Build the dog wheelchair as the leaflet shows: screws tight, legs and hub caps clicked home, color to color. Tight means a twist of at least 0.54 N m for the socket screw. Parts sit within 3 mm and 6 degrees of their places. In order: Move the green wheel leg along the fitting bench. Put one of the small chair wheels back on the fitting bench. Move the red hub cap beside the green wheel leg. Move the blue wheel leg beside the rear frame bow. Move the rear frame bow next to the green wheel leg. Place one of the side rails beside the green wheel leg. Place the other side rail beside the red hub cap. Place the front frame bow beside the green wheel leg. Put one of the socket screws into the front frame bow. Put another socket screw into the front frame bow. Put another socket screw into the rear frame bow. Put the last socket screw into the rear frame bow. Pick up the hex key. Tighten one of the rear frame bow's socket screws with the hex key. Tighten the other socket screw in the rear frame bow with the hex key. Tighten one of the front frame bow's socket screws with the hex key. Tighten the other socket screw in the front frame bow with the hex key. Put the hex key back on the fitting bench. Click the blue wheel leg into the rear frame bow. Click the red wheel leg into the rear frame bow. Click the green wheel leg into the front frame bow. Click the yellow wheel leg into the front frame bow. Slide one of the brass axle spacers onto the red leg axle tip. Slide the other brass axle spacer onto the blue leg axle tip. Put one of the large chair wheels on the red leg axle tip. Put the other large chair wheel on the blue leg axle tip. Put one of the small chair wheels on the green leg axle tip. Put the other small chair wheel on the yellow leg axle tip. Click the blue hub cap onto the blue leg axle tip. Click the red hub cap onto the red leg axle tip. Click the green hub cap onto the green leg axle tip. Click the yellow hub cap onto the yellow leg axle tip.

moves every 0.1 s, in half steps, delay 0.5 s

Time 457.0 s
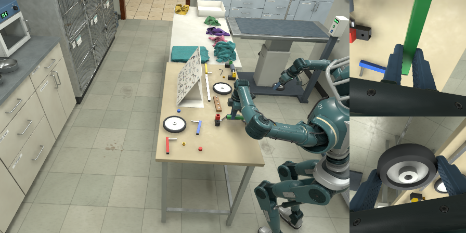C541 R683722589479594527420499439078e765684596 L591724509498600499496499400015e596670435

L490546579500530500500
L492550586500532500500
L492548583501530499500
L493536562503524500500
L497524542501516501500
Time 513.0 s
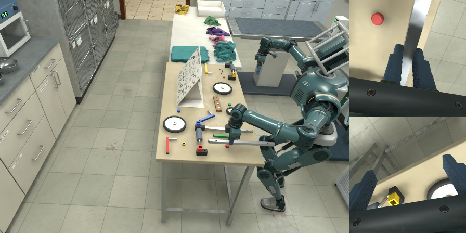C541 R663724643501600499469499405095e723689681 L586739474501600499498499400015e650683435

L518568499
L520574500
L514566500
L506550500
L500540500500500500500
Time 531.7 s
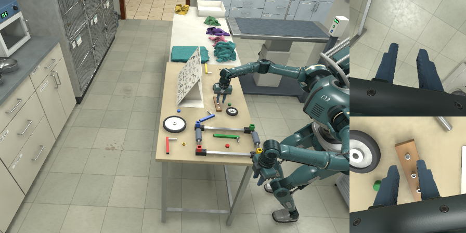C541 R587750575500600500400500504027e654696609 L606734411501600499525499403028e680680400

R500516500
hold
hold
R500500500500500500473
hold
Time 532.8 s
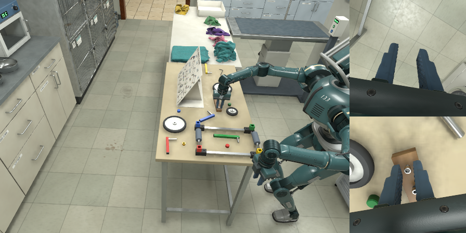C541 R587759575500600500400500504010e654700609 L606734411501600499525499403028e680680400

R501476499
R503454494500504500500
R513454479500518500500
R527470462500534500500
R542484440500552500500
R553492426500566500500
R559496417500572500500
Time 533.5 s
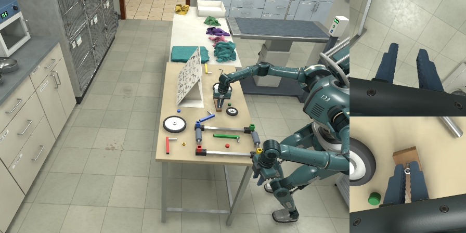C541 R588753574500600500400500506009e654698609 L607734411501600499525499403028e680680400

R559498417499572499500
R556498417499572499500
R558498416500574500500
R559496417500574500500
R558496419499572499500
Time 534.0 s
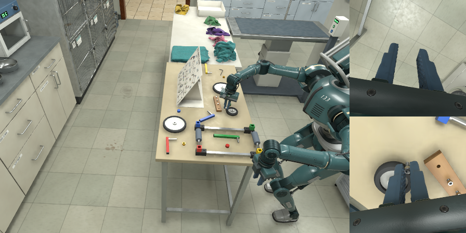C541 R599749558500600501414499552009e654697609 L607734411501600499525499403028e680680400

R553498423499568499500
R549498430500562500500
R539498445500548500500
R526498464500534500500
R513500482500518500500
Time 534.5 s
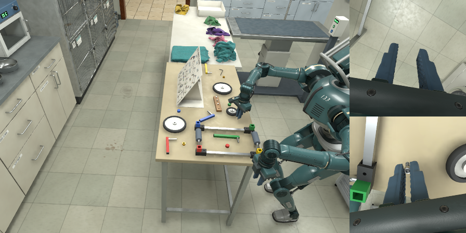C541 R615748536500600501465499594009e651698601 L607734411501600499525499403028e680680400

hold
hold
hold
R499510501501500501500
R496518501504500501500
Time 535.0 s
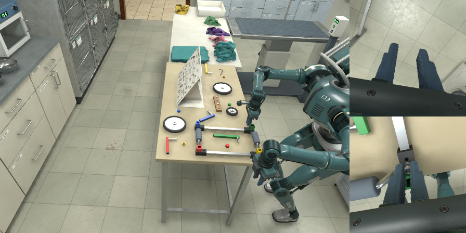C541 R624748523500600501504499600009e649698593 L606734411501600499525499403028e680680400

R499514501
hold
hold
hold
R499504499501500501500
R499508501
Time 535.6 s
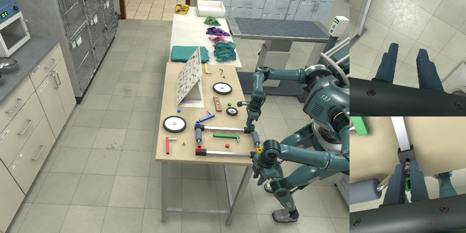C541 R624750523500600503504497600009e649699592 L606734411501600499525499403028e680680400

R500510500
R500510500
R500510500
R500510500
R500512500
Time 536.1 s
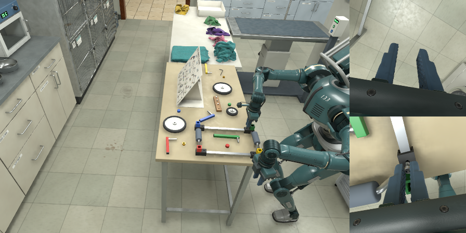C541 R624751523499600504504497600009e649700592 L607734411501600499525499403028e680680400

R500512500
R500508500
hold
hold
hold
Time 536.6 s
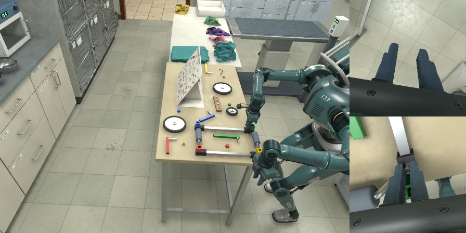C541 R624754523499600504504497600009e649701592 L607734411501600499525499403028e680680400

R500500500501500501510
R500500500501500501505
hold
hold
R500498500500500500508
R500490500
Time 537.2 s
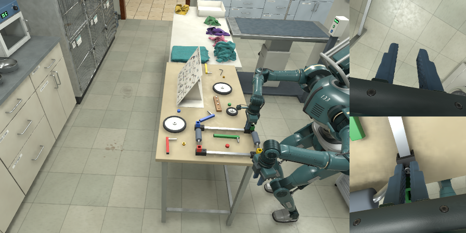C541 R624755523499600503504497600012e649702592 L606734411501600499525499403028e680680400

R500480500
R497462503
R491448514
R474460545499500499500
R454480576
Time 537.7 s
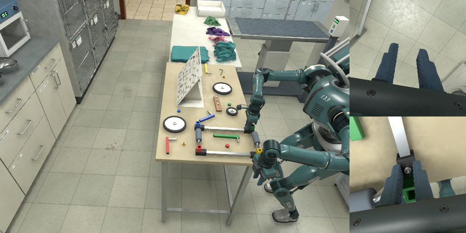C541 R624755523499600504504496600022e649701592 L606734411501600499525499403028e680680400

R442492598
R436496609499500499503
R433496612
R433496612
R435496611500500500500
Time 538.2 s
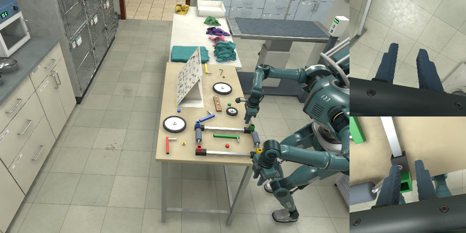C541 R616745535499600503504497600022e650696598 L606734411501600499525499403028e680680400

R435498611
R439498604499500501500
R445496593
R457496573500500500500
R471498551500500500500
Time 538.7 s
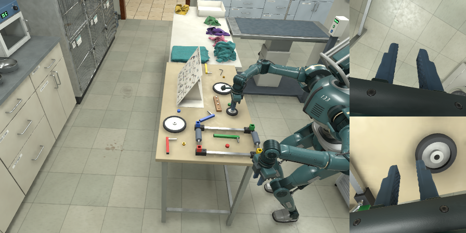C541 R600744562500600502504498600025e655695612 L607734411501600499525499403028e680680400

R487500524
R496500507
hold
hold
hold
